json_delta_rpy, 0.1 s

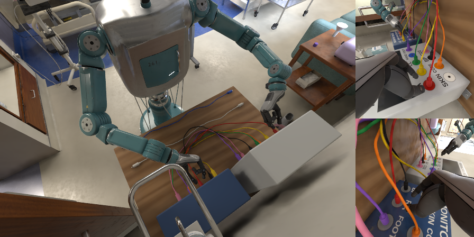R 654 -119 888, 82 0 -57, 0 100 0, 11, tips 15 28 124, 15 66 125, 7 43 69. L 646 278 951, 82 1 -57, -1 100 0, 11, tips 16 -29 124, 15 -66 125, 7 -44 68. Base. Camera 728 -239 1582, -45 24 -86, 51 86 -3

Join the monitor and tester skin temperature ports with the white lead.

{"right": {"position": {"x": -6.5, "y": -3.5, "z": 19.0}, "rotation": {"roll": 0.0, "pitch": 0.0, "yaw": -1.5}, "grip": 0.11}, "left": {"position": {"x": -7.5, "y": 0.5, "z": 2.7}, "rotation": {"roll": 0.0, "pitch": 0.0, "yaw": 3.3}, "grip": 0.12}}
